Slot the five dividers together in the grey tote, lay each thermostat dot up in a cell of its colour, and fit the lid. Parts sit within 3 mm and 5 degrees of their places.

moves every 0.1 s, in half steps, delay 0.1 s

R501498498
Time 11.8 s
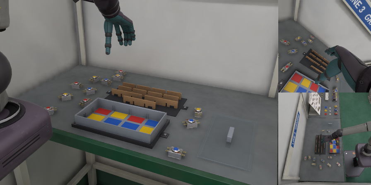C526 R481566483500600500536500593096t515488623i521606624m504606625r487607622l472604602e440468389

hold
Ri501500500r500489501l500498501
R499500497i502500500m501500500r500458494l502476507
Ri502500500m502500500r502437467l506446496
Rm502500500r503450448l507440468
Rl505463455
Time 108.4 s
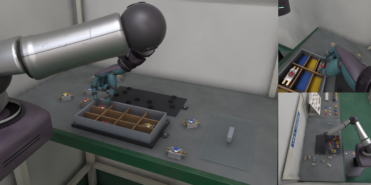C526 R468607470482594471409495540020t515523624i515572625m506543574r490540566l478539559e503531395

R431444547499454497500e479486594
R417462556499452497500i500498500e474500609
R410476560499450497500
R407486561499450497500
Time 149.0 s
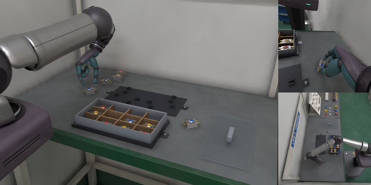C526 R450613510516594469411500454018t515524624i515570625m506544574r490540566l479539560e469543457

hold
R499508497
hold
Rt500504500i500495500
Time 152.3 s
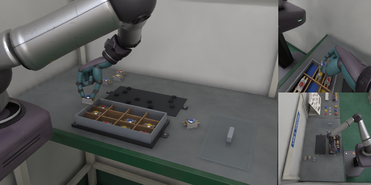C526 R459601454485594469405495532010t515529624i515563625m506545563r489543556l478542551e497514385

R505516466r500499501l501499501
hold
R499502496
hold
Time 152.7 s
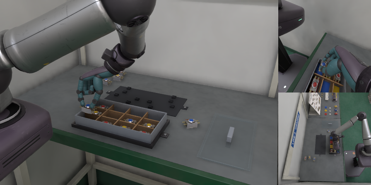C526 R460604448482594471409495540010t515529624i515563625m506545564r490542557l478541552e496514380

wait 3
R498500499
hold
hold
R498520499500502500500
R499542497500504500500
R499556497
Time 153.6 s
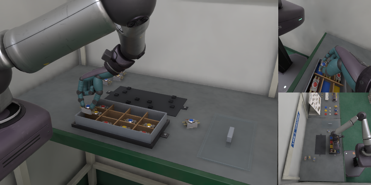C526 R460604448481594471409495541010t515529624i515563625m506545565r490542557l478541552e497514380

R498558499m500500501r500500501
R498544499t500502500i500498500m500500502r500500502l500500502
R498530499t500499500i500502500m500498504r500500504l500500503
Rt500496500i500505500m500499508r501497505l501497504
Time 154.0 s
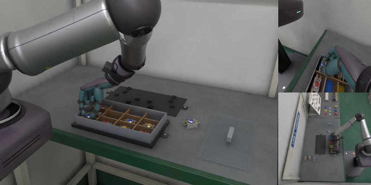C526 R460614448481594471409495542010t515529624i515564625m507544566r490542559l478541553e499520382

R497506497r500498506l501498505
R499502497
Rt500498501i499503501m500500502r500500502l500500502
Ri499503501r500500501l500500501
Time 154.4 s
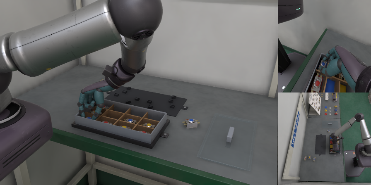C526 R460615448481594471409494542013t515527624i516566625m507543573r490540565l479539558e499520382

Ri499503501m500500501
R496488499t500496501i499505501
R496464499t500495500i499505500
R505448497501510498500e485472474
R521446498501524498500t500499500i500501500
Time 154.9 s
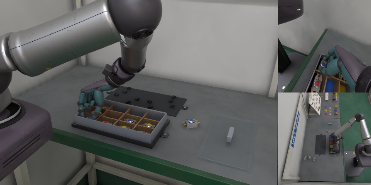C526 R459614448481594471409494542017t515524625i515570626m507543574r490540566l479539559e499519382

R539456496501538498500t500501500i500499500
R552468495500546500500i500498500
R558480495500550500500
R560486496500552500500
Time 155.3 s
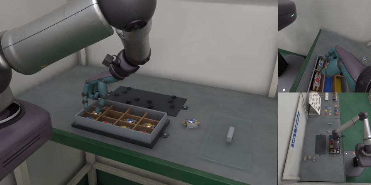C526 R464606448477594475418495556019t515523625i515571626m507543574r490540566l479539559e496514374

R560488496498552499500
R561490494498550499500i500499500
R563492495498550499500
R563494495500550500500
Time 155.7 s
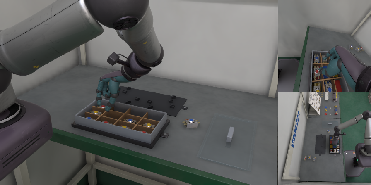C526 R474604448471594482437496578018t515524624i515570626m507543574r490540566l479539559e492512365

R560494496500550500500
R560494496499550497500
R560494496499550497500
R560496496499550497500
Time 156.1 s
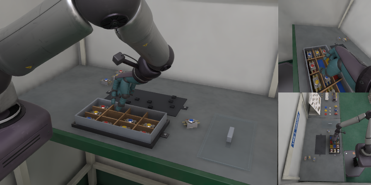C526 R484603448467594490461496592018t515524625i515570626m507543574r490540566l479539559e489510359

R561496494500552500500
R561496494500550500500
R561496494500550500500
R560498496498550499500
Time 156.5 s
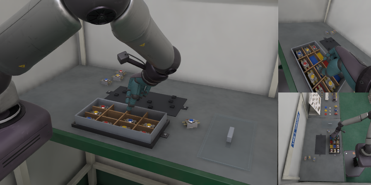C526 R494603447465594499489497599018t515524625i515570626m507543574r490540566l479539559e486507355

R560500496498550499500
R560500496498552499500
R560498496500550500500
R558498495500550500500
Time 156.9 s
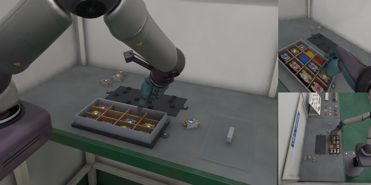C526 R506602447467594509520498598018t515524625i515570626m507543574r490540566l479539559e483504353

R558500495498550499500
R558500495498552499500
R558502497498552499500
R558502497500550500500
